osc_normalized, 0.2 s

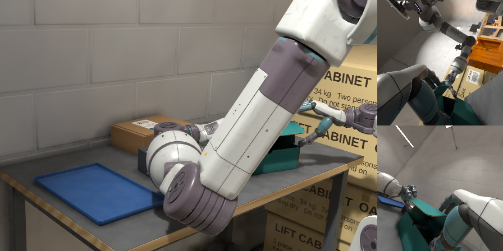R 596 -65 135, 22 74 -64, 28 58 77, 84, tips 20 7 154, 30 111 155, 6 112 154. L 525 148 126, 45 -79 -43, 39 60 -70, 86, tips 21 -4 153, 30 -111 154, 6 -111 154. Base. Camera -784 747 571, 92 -29 -27, -29 -96 6

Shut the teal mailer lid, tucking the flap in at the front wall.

[0.000, 0.000, 0.000, 0.000, 0.000, 0.000, -0.57, 0.001, -0.007, -0.005, 0.000, 0.000, 0.000, 0.000, 0.000, 0.000, 0.046, -0.038, 0.042, 0.139, 0.065, 0.111, -0.46, 0.000, 0.000, 0.000, 0.000, 0.000, 0.000, 0.000, 0.000, 0.000, 0.000, 0.000, 0.000]
